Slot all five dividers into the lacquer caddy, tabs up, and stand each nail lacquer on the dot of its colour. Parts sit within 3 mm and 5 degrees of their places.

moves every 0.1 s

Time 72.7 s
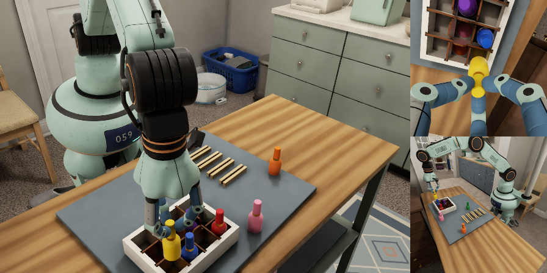C533 R491607348500600500552500415010t500486646i511506646m489506646e459521427

R501508500
R501503500
hold
hold
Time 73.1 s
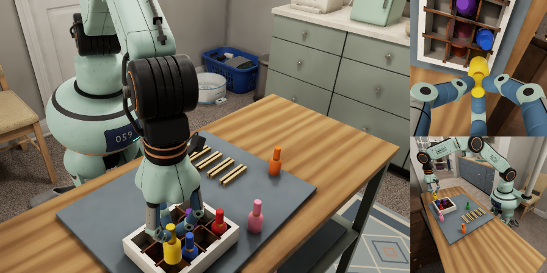C533 R491608348500600500552500415010t500486646i511506646m489506646e460522426

R500503500500500501500
R500507500501500502500
R500514500
R500520500
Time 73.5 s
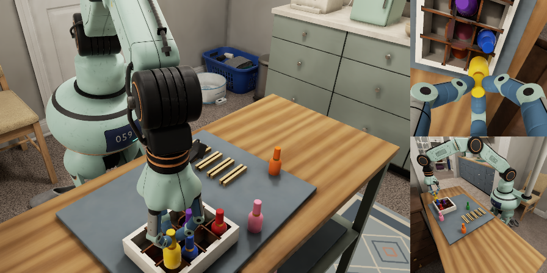C533 R491613348499600501552501415010t500486646i511506646m489506646e460524425

R500522500
R500520500
R500516500m514489490
R500510500t500509495i489493493m511492493
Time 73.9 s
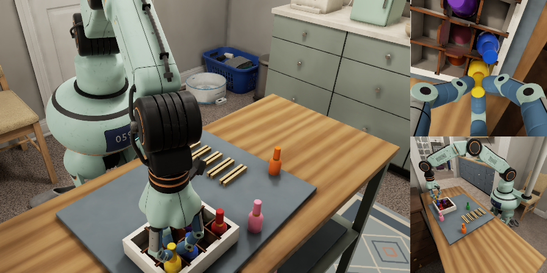C533 R491621348499600501552501415010t500486646i511506646m489506646e461527424

R500505500t500503498i496498498m504497498
R500502500t500499500i501501500m499501500
Rt500497500i503502500m497502500
hold
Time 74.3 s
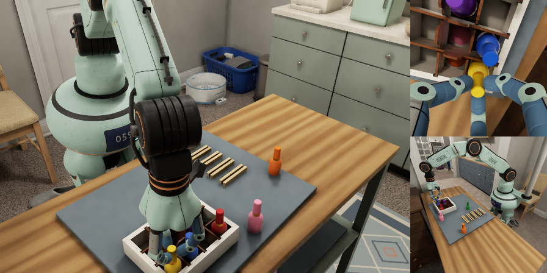C533 R491622348499600501552501415014t500484646i513507646m487507647e461527423

hold
Rm499501500
R500499500i501501500m499501500
R501491501
R503482502t500495500i505503500m496503500
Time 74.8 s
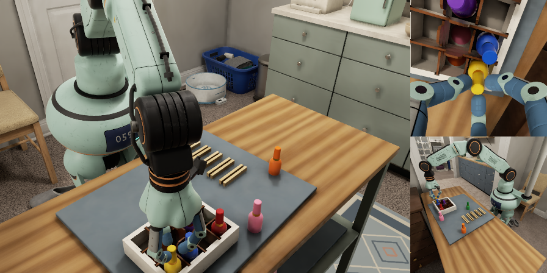C533 R492620349499600501552501415018t500483646i515508646m485509646e461526424

R511478509500498500500
R522481518500495500500
R536488527500493500500m498501500
R545496534500492500500
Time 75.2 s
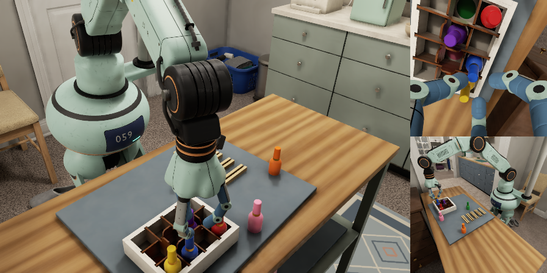C533 R501612356499600500558501418028t500478646i519511646m482511646e465521429

R547500537500491499500
R546501537500491499500
R547505536500492499500
R544511534501492499500
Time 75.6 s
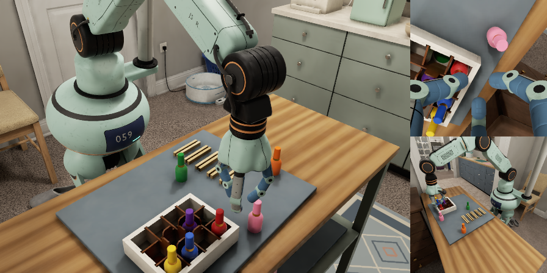C533 R525614374500600499569500428028t500478646i519511646m481511646e474519437

R533514526501494499500
R521514516500496500500
R510509508
hold
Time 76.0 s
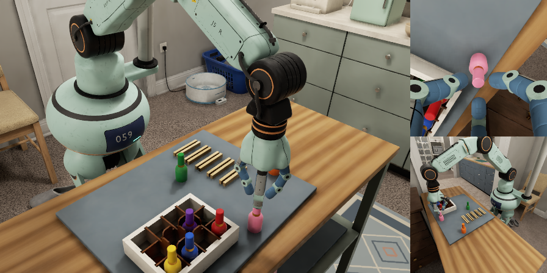C533 R533619380499600500573500431028t500478646i519511646m481511646e479521439

hold
hold
R501500505
R502500510
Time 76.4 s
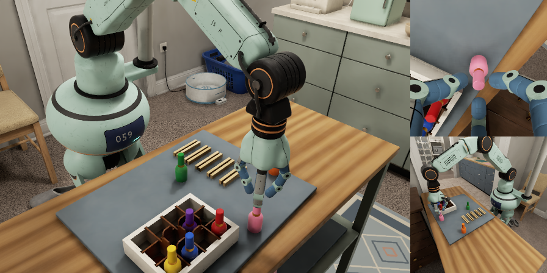C533 R533619381500600500573500431028t500478646i519511646m481511646e479521440

R502499508
hold
hold
hold
R499500494
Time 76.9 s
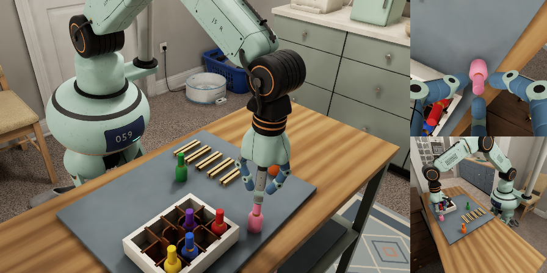C533 R533618383500600500573500431028t500478646i519511646m481511646e479520441

R498500490
R498501492
hold
R500500500
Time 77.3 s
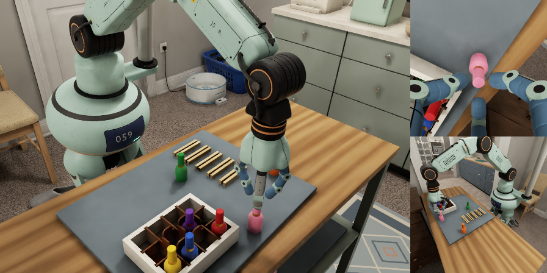C533 R533619380500600500573500431028t500478646i519511646m481511646e479521439

hold
R500500501
R501500505
R502500509
R502500507
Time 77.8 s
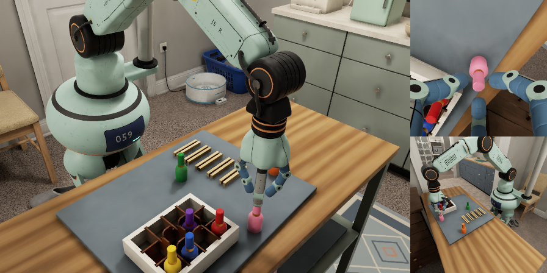C533 R533619382500600500573500431028t500478646i519511646m481511646e479520440

hold
hold
hold
R499499495
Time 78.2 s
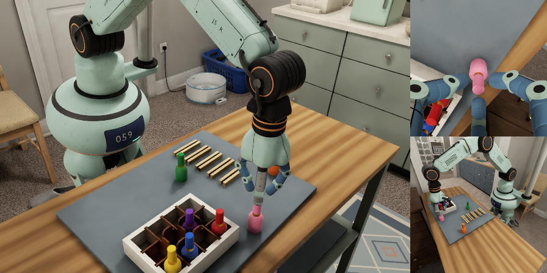C533 R533618382500600500573500431028t500478646i519511646m481511646e479520441

R498499491
R498500493
hold
hold
hold
